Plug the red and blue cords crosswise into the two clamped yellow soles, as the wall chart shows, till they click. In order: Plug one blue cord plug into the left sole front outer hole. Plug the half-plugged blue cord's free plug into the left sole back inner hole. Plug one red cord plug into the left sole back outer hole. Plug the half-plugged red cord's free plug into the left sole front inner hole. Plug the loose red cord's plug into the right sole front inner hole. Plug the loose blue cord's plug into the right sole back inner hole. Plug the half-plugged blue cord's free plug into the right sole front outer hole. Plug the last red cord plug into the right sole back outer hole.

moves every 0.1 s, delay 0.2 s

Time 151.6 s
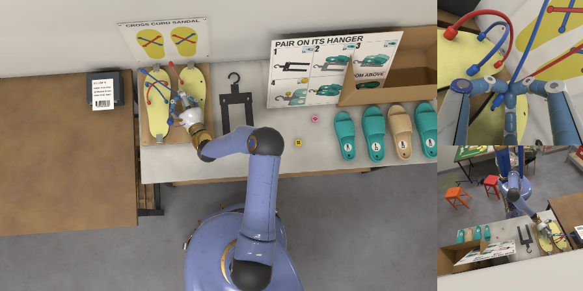C580 R460831356457520588580464547004t500488633i507505632m493505632e527748293

Rt500505498i497497498m503497498
Rt500505497i496497497m504497497
Rt500506496i495496496
Rm505496496
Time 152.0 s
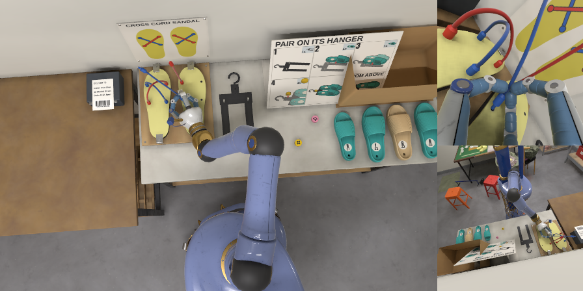C580 R460831357457520588580464547004t500488633i507505632m493505632e527749294

hold
Rt500505497m504496497
Ri496496497
hold
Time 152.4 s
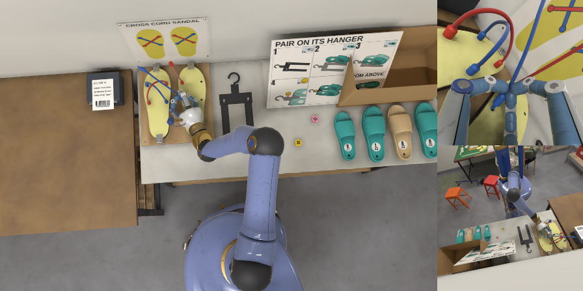C580 R460831357457520588580464547004t500488633i507506632m493505632e527749294

Rm503497497
Ri497497497
Rt500504498m503497498
Ri497497498
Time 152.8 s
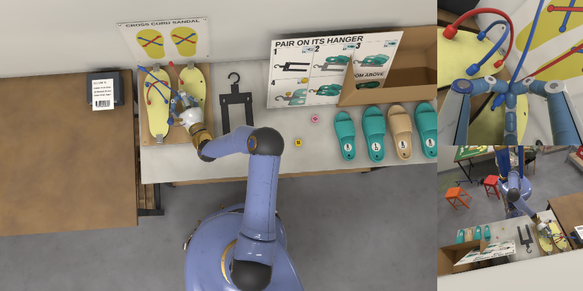C580 R460831357457520588580464547004t500488633i507506632m493505632e527749294

R503501498500500498500
R505500496501500497500i498497498m502497498
R506500494501499496500
R506501494501499496500t500503498i499498498m501498499
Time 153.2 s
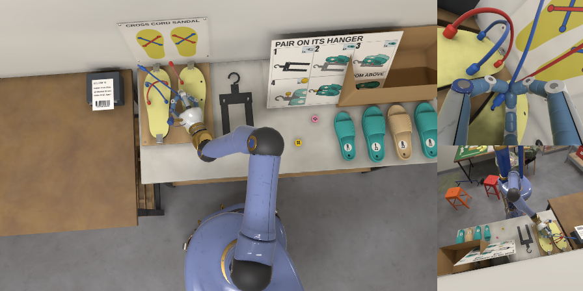C580 R460831356457520588580463547004t500488633i507506632m493506632e527748293

R506501494500499496500i499498499
R506501494500499496500m500498499
R505503496
R503505499500500498500
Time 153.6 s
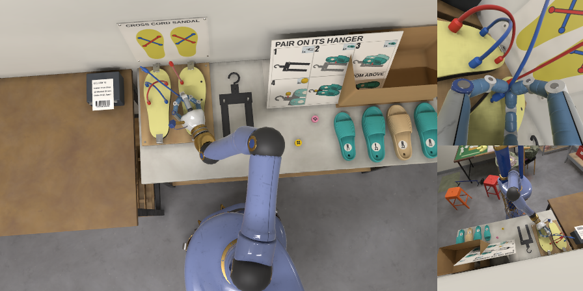C580 R462831354457521588577458548004t500488633i507506632m493506632e528746293

R501506500499500497500t500502499i498498499
R501506500497500495500
R501507500495499494500
R501509500495499494500i499497499m499500501
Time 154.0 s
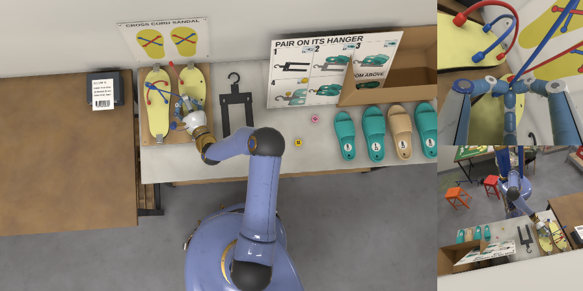C580 R463832353457523588575455548004t500489633i509507633m493504631e527746293

R501510499496499495500
R501512500m499500501
Rt500499500
hold
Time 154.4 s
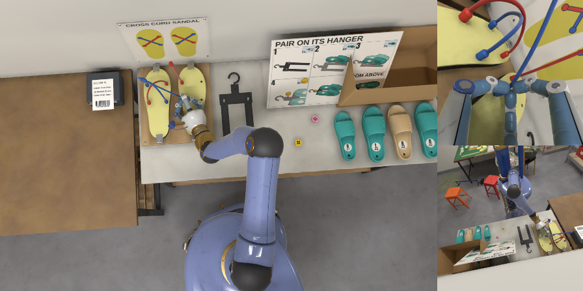C580 R463833353458530586572453551004t500491632i509508634m493505631e526742292

R501507502t500500501i497496498m500499500
Rt500501500i496496497m501498500
R501503502i495495496m502498499
R501499502
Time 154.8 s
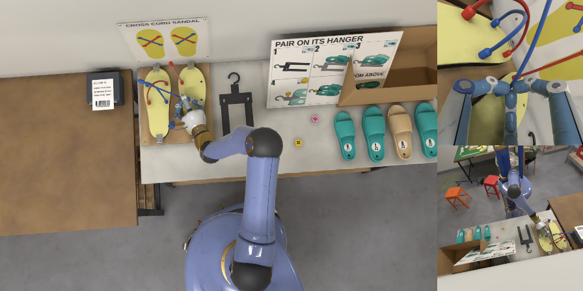C580 R463834353458530586571453552004t500491632i510508634m493505631e525742292

R501498502i495495497
Ri496496497m501499499
Rm500499500
hold
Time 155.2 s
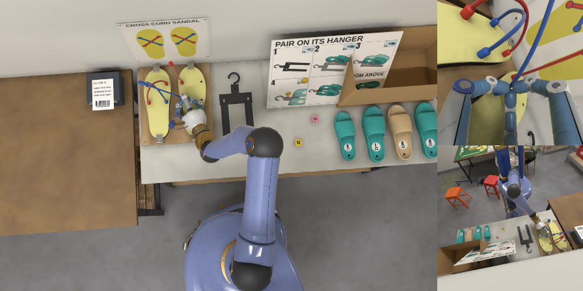C580 R463833353458531585571453552003t500490632i509507633m495504631e526741292

Rt500501499i497496498m499500501
hold
hold
hold
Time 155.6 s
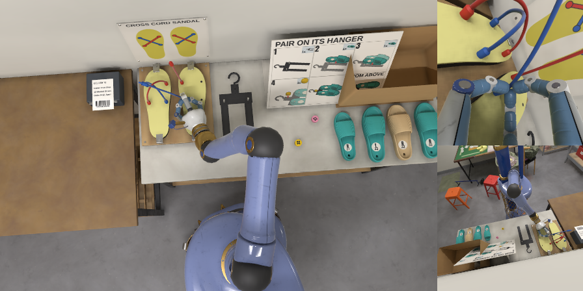C580 R463833353458531585571453552003t500490632i509507633m494504631e526741292

Rt500502499i496496497m501500499
Rt500503499i495496497m501499499
hold
Rm501499499
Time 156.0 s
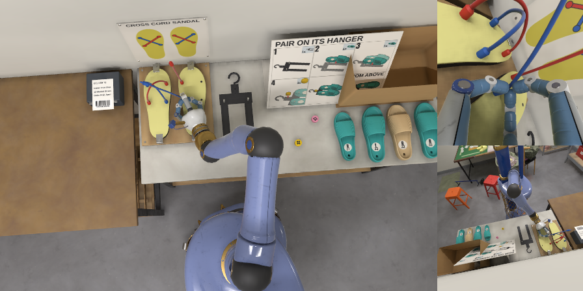C580 R463833354458531585571453552004t500489632i510507633m494504631e526741292

hold
Rt500502499i496496497m500500499
R499499501t500497500i501499498m495503501
R499498501t500490500i508503499m488507502
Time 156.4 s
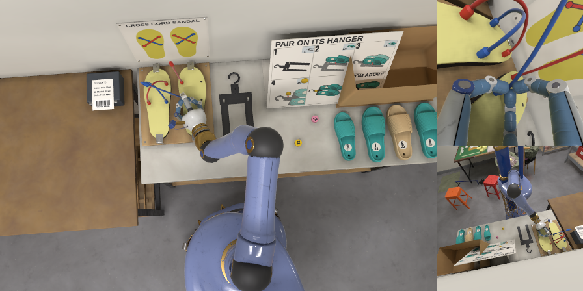C580 R463833353458531585571453552003t500490632i509507633m495503631e526741292

R499498501t500487501i511505499m486508502
R499498501i513505501
Rt500495500i511504501
Ri508503501
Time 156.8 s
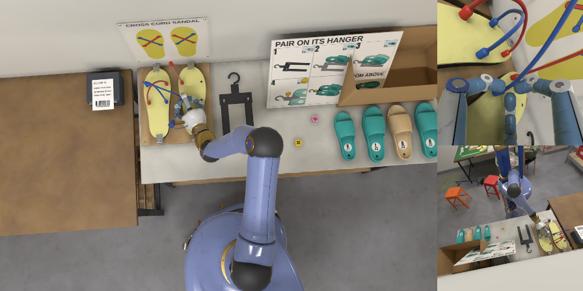C580 R463833354458531585571453552019t500481633i513509631m485509632e526741292

hold
Rm499500500
Ri501500501
Ri500499501
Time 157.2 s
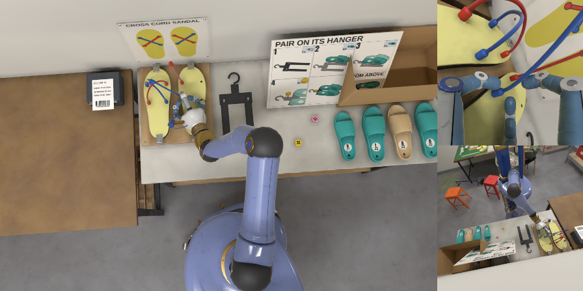C580 R463833354458531585571453552034t500476633i524514632m480512632e526740292

Ri499498501
Ri498498500
hold
Ri497498499
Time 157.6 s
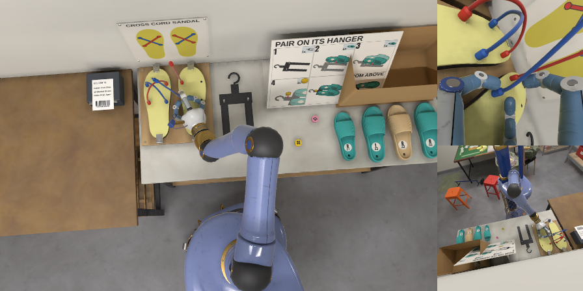C580 R463832354458531585571453552034t500476633i524514633m479512633e526740292

hold
Ri497499499
Ri497499499
hold
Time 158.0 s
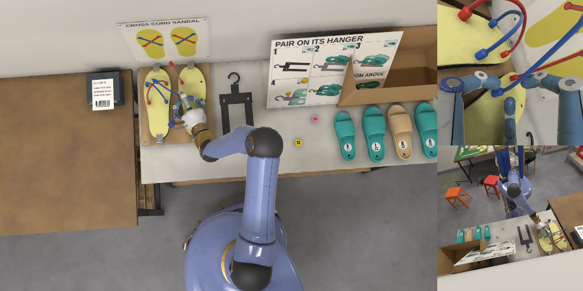C580 R463832354458531585571453552033t500476633i523512633m479512633e526740292

hold
hold
hold
hold
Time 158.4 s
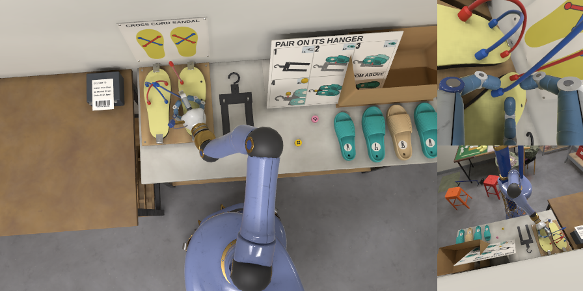C580 R463832354458531585571453552032t500476633i521512632m479512633e526740292

hold
hold
hold
hold
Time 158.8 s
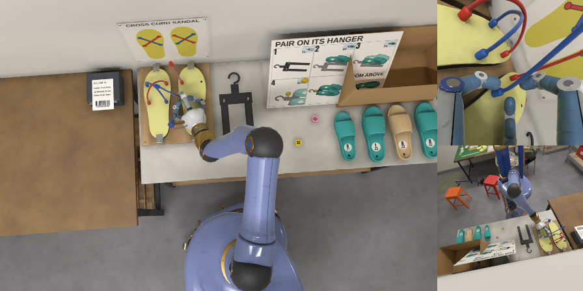C580 R463832354458531585571453552032t500476633i520512632m479512633e526740292

hold
hold
R505494490499500499500i499500500
R510489480499498497500
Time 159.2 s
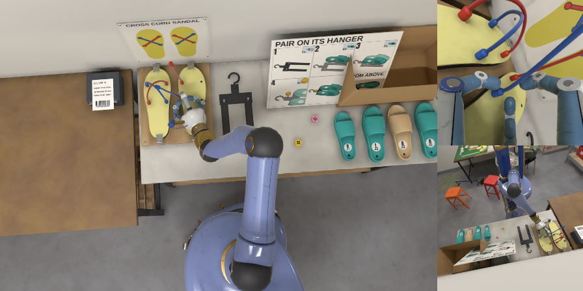C580 R463832354458531585571453552032t500476633i520512632m479512633e526740292

R512485476504493487500
R509484478511488477500i501500500
R504485484518485470500
R501486489522484466500
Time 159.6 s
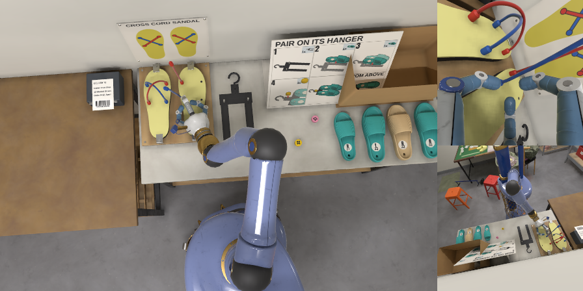C580 R467829347458534584565447554031t500476633i520512632m479512633e526734289

R499487494524484464500
R497487496525484464500
R497488497526485465500
R497489499526486466500
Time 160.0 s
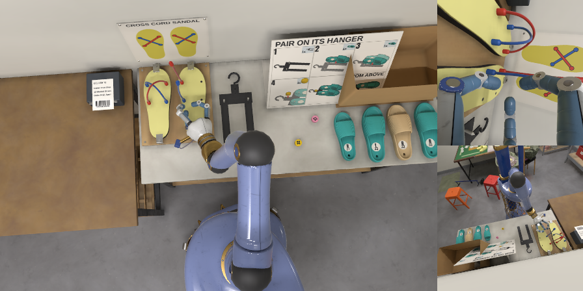C580 R467823342454530583519412543032t500476633i521512632m479512633e516725286

R497489499526488466500
R496488500527489465500
R497488500528489465500
R497488501528490465500
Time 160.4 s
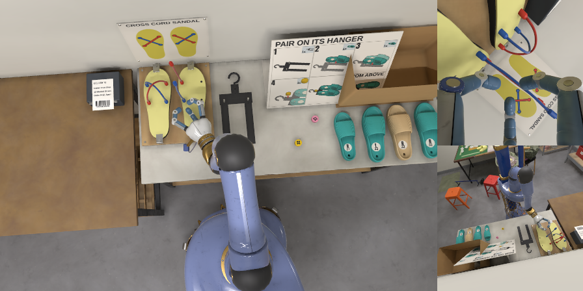C580 R466818341450524583466406506032t500476633i521512632m479512633e504722283

R498488502529491466500
R497488503529492466500
R498487503529493467500
R497486504529494468500
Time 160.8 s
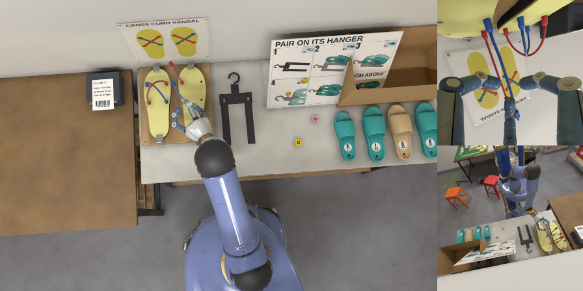C580 R464813341447516584427441465032t500476633i521512632m479512633e493722280

R498486504525496473500
R498488503520498479500
R499493502511499489500
R499498501504500497500
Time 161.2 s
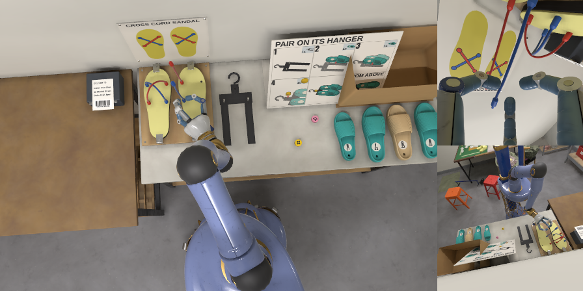C580 R463807343445507583417496445032t500476633i521512632m479512633e483724276

hold
hold
R498490504
R495480509
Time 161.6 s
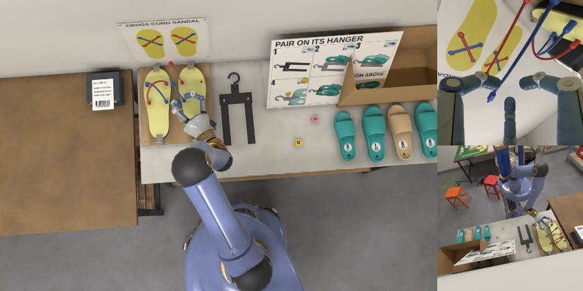C580 R463805343445504583417510445032t500476633i521512632m479512633e481724276

R491478513
R489482515499500501500
R490490515
R492497512
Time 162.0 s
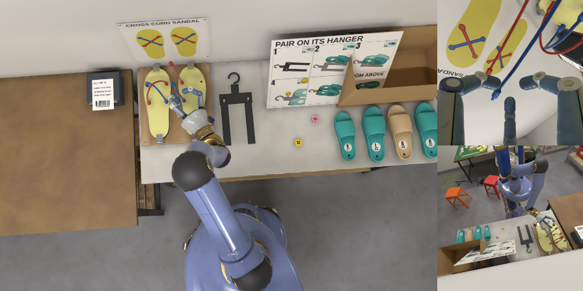C580 R461799347445504583417510445032t500476633i521512632m479512633e481719273

hold
R499500502
hold
hold
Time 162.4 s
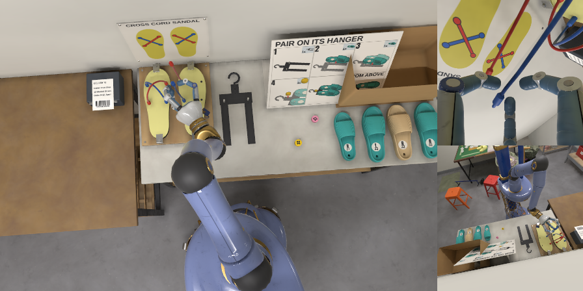C580 R457796352445504583417509445032t500476633i521512632m479512633e481718272

Rt500503500i498499500m502499500
Rt500505500i496498500m504498500
Rm504498500
Rt500504500i496498500m504498500
Rt500503500i496498500m504498500
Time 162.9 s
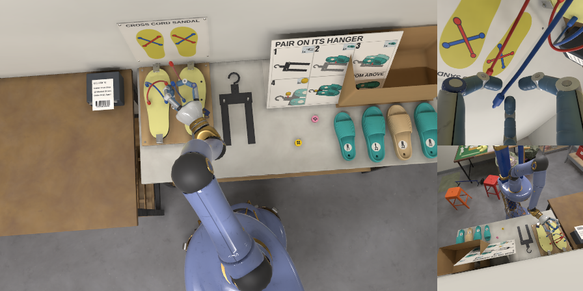C580 R458796352445504583417509445026t500480633i518511632m481510633e481718272

Rt500503500i496498500m504498500
Rt500504500i496497500m504498500
Rt500504500i496497500m504498500
Rt500504500i496497500m504497500
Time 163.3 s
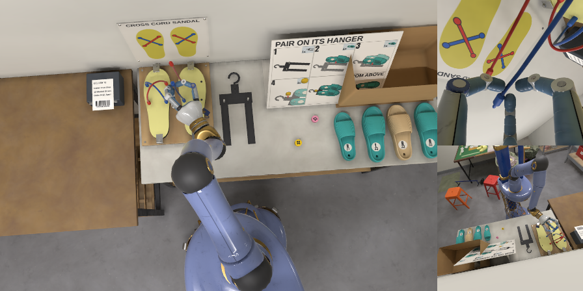C580 R458796352445504583417509445016t500484633i513508633m486508633e481718272

Rt500505500i496498500m504497500
Rt500502498i497498498m502498498
Rt500504497i495497496m504497497
hold
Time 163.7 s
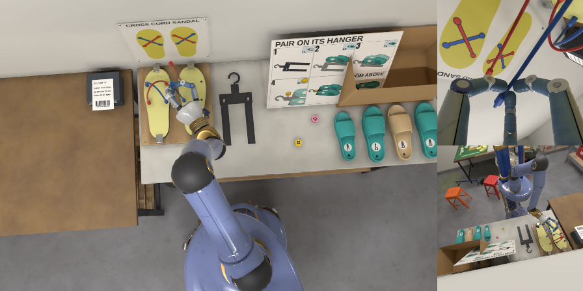C580 R458796352445504583417509445009t500487634i511507634m490506633e481718272

Rt500504498i495497497
Ri496497498
hold
hold
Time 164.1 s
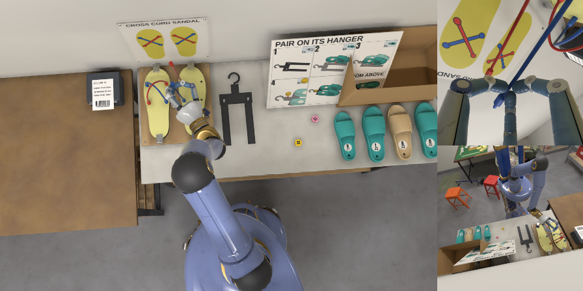C580 R458796352445504583417509445007t500488633i510506632m491506632e481718272

hold
R503499503496500505500
R507499508491500511500
R511499512487500517500
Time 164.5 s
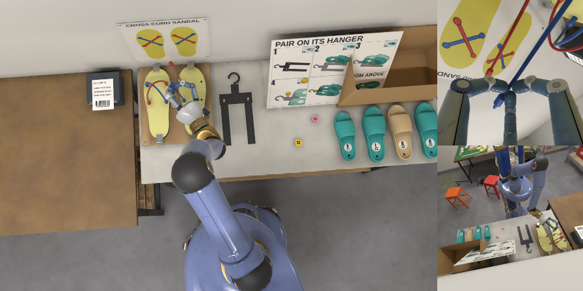C580 R458796352445504583417508445007t500488633i510506633m491506632e481718272

R513500513485500520500t500504498i495497497m504497498
R514502514482500522500m504497497
R515503516480500523500t500505497i494496496m505497497
R514504516480501524500i493496495m506496496
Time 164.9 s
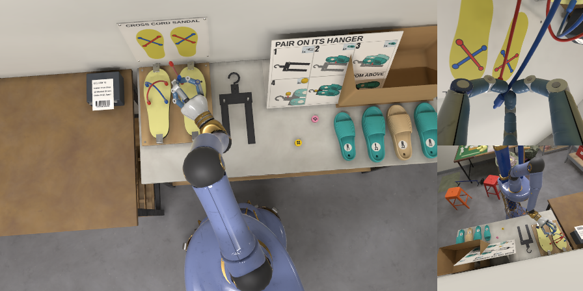C580 R462796357444506582419476446007t500488633i510506633m491506632e488717275

R514506515480501524500t500506497i492495495
R513508514480501524500t500506496m506496495
R513509514479501524500
R512510513479501524500
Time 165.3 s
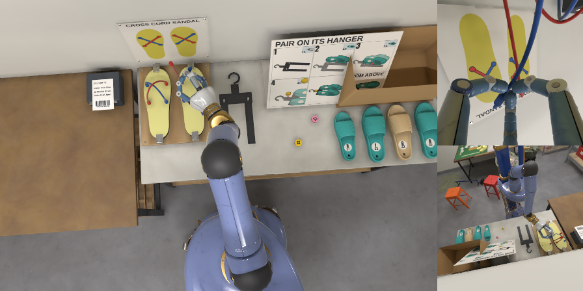C580 R468799363442509581434436460006t500488633i510506633m492506632e498718279

R511511512479501524500
R510512510479502523500
R509513510479502523500
R508514509479502523500
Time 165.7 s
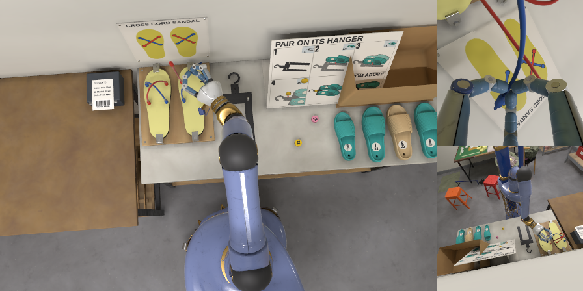C580 R473803369439512579462409485006t500488633i510505633m493506631e508722283

R507516508478503523500
R505516506478503523500
R504516505478503523500
R503516504478503522500
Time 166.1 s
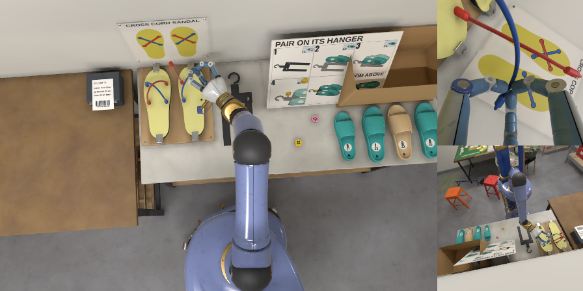C580 R476810372438515577494401515005t500488633i510505633m493506631e516727287

R502516502478503522500
R501517500478504522500
R500517500478504522500
R498517499478504522500
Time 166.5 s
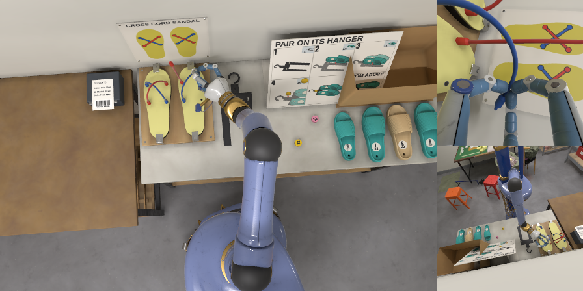C580 R477817374435518574527414544005t500488633i509505633m493506631e523732289

R497516497478504521500
R496514496479504519500
R495512496482504517500
R496509497485503514500
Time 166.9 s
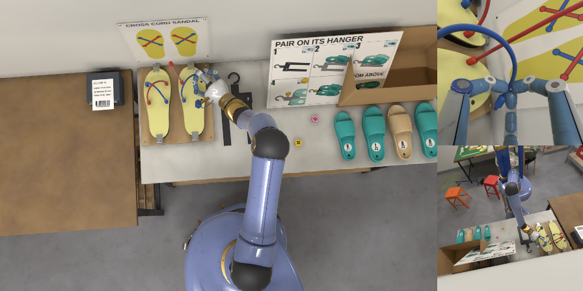C580 R476824373434521572553445565005t500488633i509505633m493506631e529738291

R497507496488502510500t500505497i493497496m504496497
R498503498494501506500t500504498i496498497m502497499
R499501499498500502500t500503498m501498499
Ri496498498
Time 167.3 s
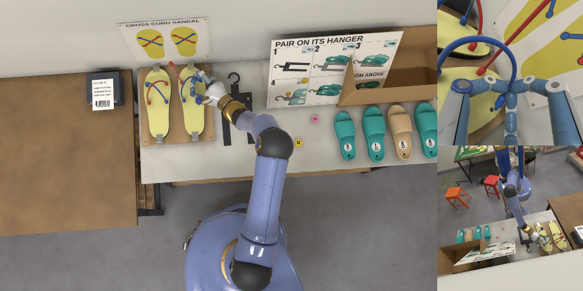C580 R474827371433523570564469571005t500488633i509505633m493506631e532742291

hold
hold
hold
Rm501497499
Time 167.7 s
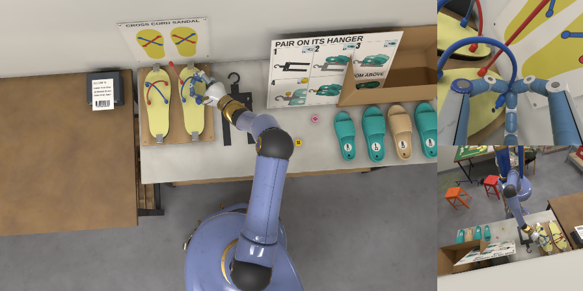C580 R474828371432523570564470571006t500488633i510505633m493506632e532742291

R500501500
R501503499
R501506499
R501506500
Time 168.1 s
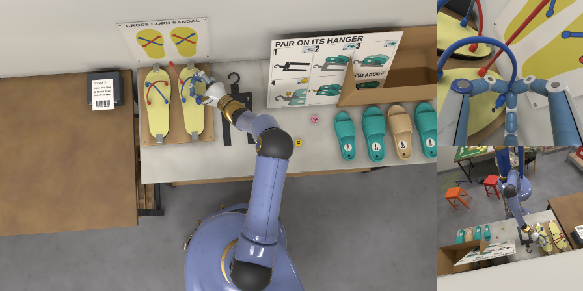C580 R474828371432523570564470571006t500488633i510505633m493506632e532742291

R500505502
R501503502
R501503502
R501503502
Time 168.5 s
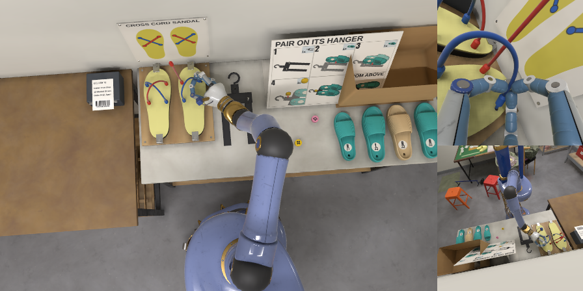C580 R474830372432523570563470571006t500488633i510505633m493506632e532744292

R501503501
R501503500t500504498i496498497m502497498
Ri495497497
Rt500505497i494497496m503496497
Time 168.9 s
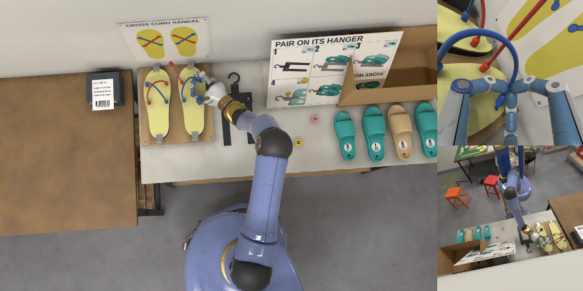C580 R475831372432522570563470571006t500488633i510505633m493506632e532746292

Rm504496497
Rt500506496i492496495m505495496
R503502500500500497500
R504501500500499494500
R506501500501498491500t500507496
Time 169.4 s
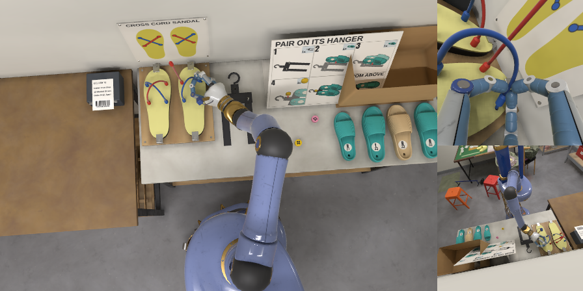C580 R475831372432522570563470571005t500488633i509505633m494506631e532746292

R507502500501497490500
R507502499501497489500
R507502499501498489500t500506496
R506501500500498490500t500505497i494496496m501497498
